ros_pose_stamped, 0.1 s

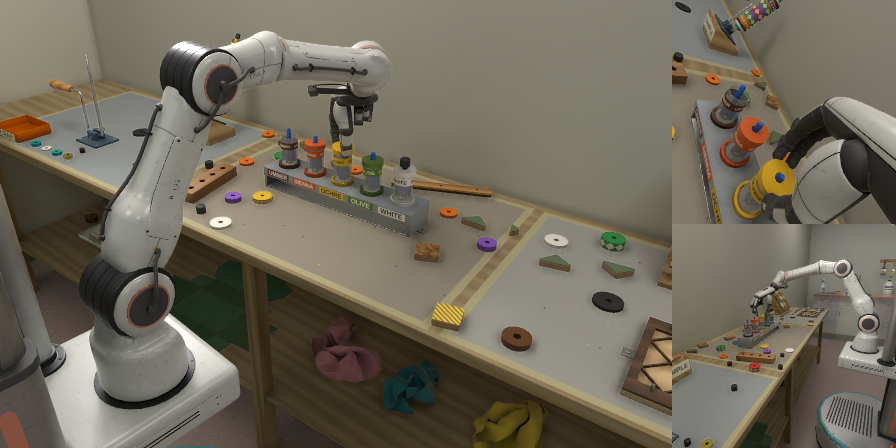R 739 161 971, 9 11 -99, 60 78 14, 46, tips 22 32 177, 34 99 178, 9 100 178, -14 61 79, -31 59 72. Base. Camera -250 -747 1518, 63 59 -50, 69 -73 1
pose: {position: {x: 0.7393, y: 0.1609, z: 0.9715}, orientation: {x: 0.321, y: 0.944, z: 0.066, w: 0.025}}
gripper: {position: 0.0457}
thumb: {thumb_x: 0.0216, thumb_y: 0.0324, thumb_z: 0.1766}
index: {index_x: 0.0338, index_y: 0.0991, index_z: 0.1783}
middle: {middle_x: 0.0091, middle_y: 0.0998, middle_z: 0.1776}
ring: {ring_x: -0.0144, ring_y: 0.0609, ring_z: 0.0793}
little: {little_x: -0.0313, little_y: 0.0595, little_z: 0.0723}
base: {forward: 0.0000, left: 0.0000, turn_left: 0.000}

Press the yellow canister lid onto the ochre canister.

pose: {position: {x: 0.7412, y: 0.1636, z: 0.9704}, orientation: {x: 0.322, y: 0.946, z: 0.042, w: 0.016}}
gripper: {position: 0.0312}
thumb: {thumb_x: 0.0224, thumb_y: 0.0497, thumb_z: 0.1734}
index: {index_x: 0.0328, index_y: 0.0891, index_z: 0.1762}
middle: {middle_x: 0.0088, middle_y: 0.0926, middle_z: 0.1756}
ring: {ring_x: -0.0149, ring_y: 0.0607, ring_z: 0.0792}
little: {little_x: -0.0306, little_y: 0.0589, little_z: 0.0721}
base: {forward: -0.0001, left: 0.0001, turn_left: 0.000}
